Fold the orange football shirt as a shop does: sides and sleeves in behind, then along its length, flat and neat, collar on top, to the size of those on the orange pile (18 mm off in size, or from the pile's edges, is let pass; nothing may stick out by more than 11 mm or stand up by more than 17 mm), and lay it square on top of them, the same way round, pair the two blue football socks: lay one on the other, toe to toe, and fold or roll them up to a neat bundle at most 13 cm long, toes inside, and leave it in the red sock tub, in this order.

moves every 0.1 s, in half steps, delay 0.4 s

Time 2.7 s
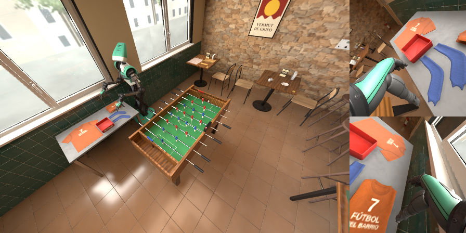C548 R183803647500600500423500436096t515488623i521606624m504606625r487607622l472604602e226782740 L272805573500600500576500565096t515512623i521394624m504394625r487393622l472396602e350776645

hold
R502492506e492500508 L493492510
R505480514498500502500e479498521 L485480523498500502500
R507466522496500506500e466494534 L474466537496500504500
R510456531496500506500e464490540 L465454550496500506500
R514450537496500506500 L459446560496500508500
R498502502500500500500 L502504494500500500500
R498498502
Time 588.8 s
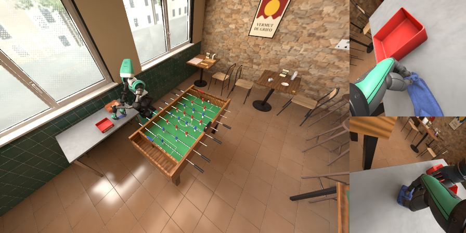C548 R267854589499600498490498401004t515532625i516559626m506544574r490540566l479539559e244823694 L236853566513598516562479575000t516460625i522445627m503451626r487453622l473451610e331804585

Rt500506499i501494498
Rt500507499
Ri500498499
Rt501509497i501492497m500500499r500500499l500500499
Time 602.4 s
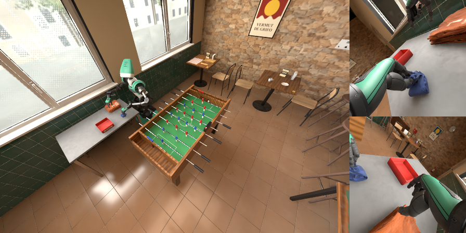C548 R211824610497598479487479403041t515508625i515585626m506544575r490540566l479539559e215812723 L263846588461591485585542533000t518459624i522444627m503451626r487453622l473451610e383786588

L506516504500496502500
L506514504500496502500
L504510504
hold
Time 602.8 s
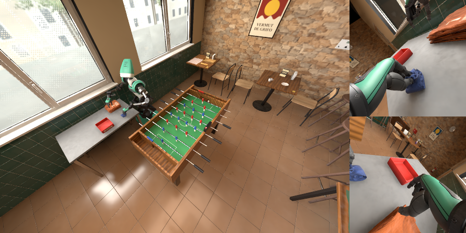C548 R211824610497598479487479403041t515508625i515585626m506544575r490540566l479539559e215812723 L265849589459590483583544534000t518459624i522444627m503451626r487453622l473451610e384787589

hold
L500500500
hold
hold
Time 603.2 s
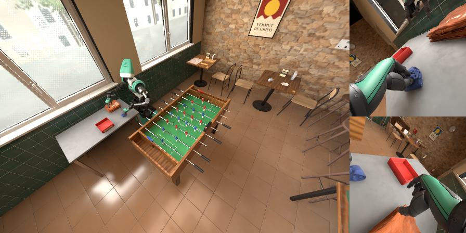C548 R211824610497598479487479403041t515508625i515585626m506544575r490540566l479539559e215812723 L266851590459589482582545536000t518459624i522444627m503451626r487453622l473451610e385789590

L498500504500498502500
L496500508500496502500
L493500510498494500500
L493498512498494500500
L493498510500494500500e492514500
L494500508500494500500e490512499
L494504506502494498500
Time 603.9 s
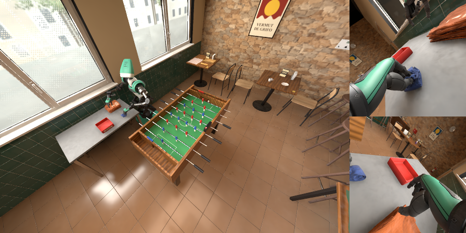C548 R211824610497598479487479403041t515508625i515585626m506544575r490540566l479539559e215812723 L266852590458589482581545537000t518459624i522444627m503451626r487453622l473451610e385790591

L496508504502496496500
L498512502502498496500
L498508500500498496500i496530486
L498504500
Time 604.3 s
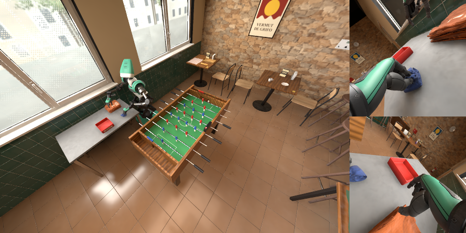C548 R211824610497598479487479403041t515508625i515585626m506544575r490540566l479539559e214812723 L264851593460589479579546541000t518459624i522444627m503451626r487453622l473451610e382794591

hold
hold
L502498500t503460476m502513493
L504498500t501471485i497521491m502506496r500495500l499495500
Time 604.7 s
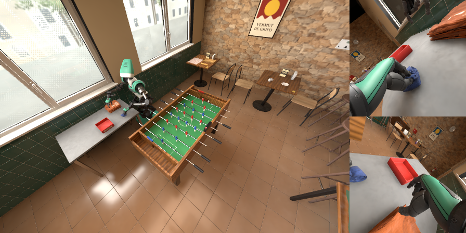C548 R211824610497598479487479403041t515508625i515585626m506544575r490540566l479539559e215812723 L263853593463590479580543543000t518459624i522444627m503451626r487453622l473451610e381796592

L504498502t498494496i498503497m501492499r500490500l498490501
L504496502t497512500i499491499m500484499r499479502l499483501
L504496502t496516501i503488499m500484500r500485501l500484500
L504496502t496518501i502490498m500485500r500490499l501490499
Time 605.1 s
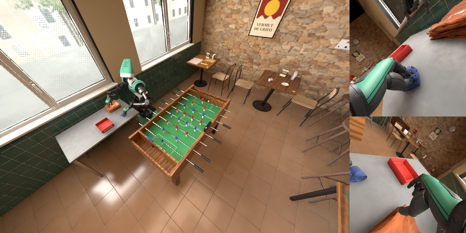C548 R211824610497598479487479403041t515508625i515585626m506544575r490540566l479539559e215812723 L264853593463590479580543543000t518459624i522444627m504451626r487452622l473451610e382796592

L504496502t499509500i501496499m500494500l501495499
L504496502t500502500m500499500
L504496502t500498500i499502500
L504496502t500498500
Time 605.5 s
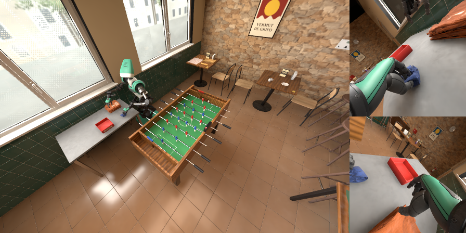C548 R211824610497598479487479403041t515508625i515585626m506544575r490540566l479539559e215812723 L265853594463590479580543543023t515472625i521433626m504434625r487434623l472433610e382795591

L504498502
hold
hold
hold
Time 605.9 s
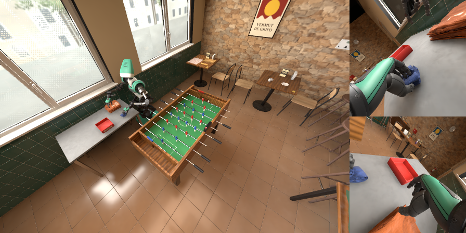C548 R211824610497598479487479403041t515508625i515585626m506544575r490540566l479539559e215812723 L265852594463590479580543543025t515473624i521434625m504433625r487433621l472431609e383794591

L500494500
L502488502
L504480502
L504476502
L502474502502500496500
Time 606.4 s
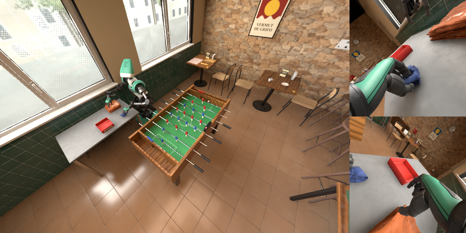C548 R211824610497598479487479403041t515508625i515585626m506544575r490540566l479539559e215812723 L266852594463590479580543543024t515473624i521434625m504433625r487433621l472431609e383794591

L500472500504500494500
L500472500506500492500
L502474502506502492500
L502480500504502492500
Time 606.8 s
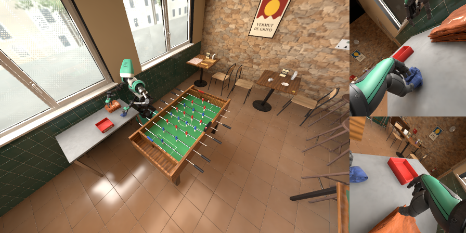C548 R211824610497598479487479403041t515508625i515585626m506544575r490540566l479539559e215812723 L266848594463591479580542543024t515473624i521434625m504433625r487433621l472431609e383792590

L502484502502500494500
L500490502
L500496500
hold
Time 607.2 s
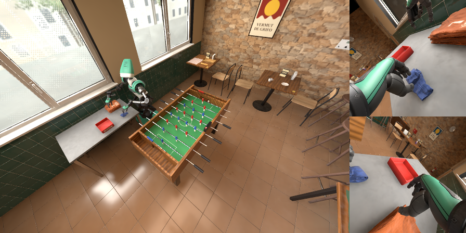C548 R211824610497598479487479403041t515508625i515585626m506544575r490540566l479539559e215812723 L267842595469594484582535544024t515473624i521434625m504433625r487433621l472431609e383787588

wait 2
L498500500502498496500t500503500i500497500m500497500r500497500l500497500
L496500500504494492500t500508500i500491500m500492500r500491500l500491500
L494500500507492488500t500512500i500487500m500488500r500488500l500488500
L494500500509490486500
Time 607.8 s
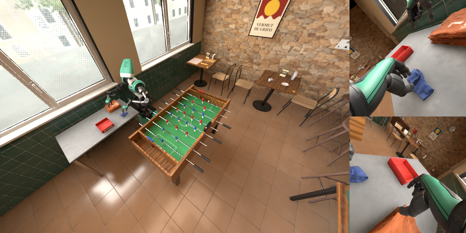C548 R211824610497598479487479403041t515508625i515585626m506544575r490540566l479539559e215812723 L267841595470594484583534545024t515473624i521434625m504433625r487433621l472431609e383787588

L492502498511488485500
L490504495511486483500
L488506495511486481500l500499500
L488506495511486481500
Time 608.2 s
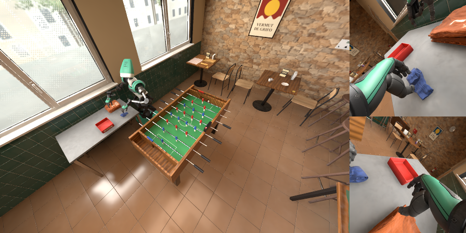C548 R211824610497598479487479403041t515508625i515585626m506544575r490540566l479539559e215812723 L266841595475596486583529549038t515480624i521426625m504426625r487425622l472423610e381789587

L486510493513488481500
L485514489513490481500
L483520487513494481500
L485524489513498483500
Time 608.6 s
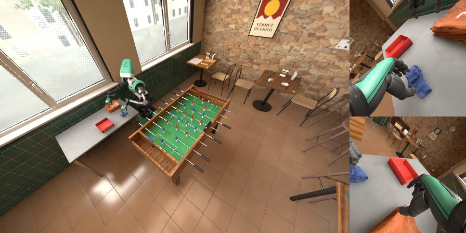C548 R211824610497598479487479403041t515508625i515585626m506544575r490540566l479539559e215812723 L265842594490599494579512560049t515485624i521421625m504421625r487421621l472418609e371798587

L490524493511500489500
L496524498
L500520498
L502514500
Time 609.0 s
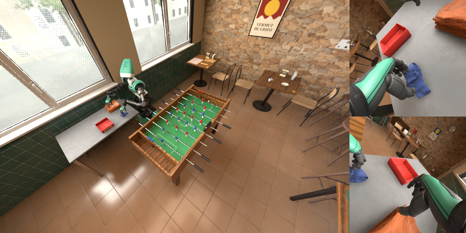C548 R211824610497598479487479403041t515508625i515585626m506544575r490540566l479539559e215812723 L262845593503600502576496565049t515485624i521421625m504421625r487421621l472418610e364803587

L500508500
hold
hold
hold
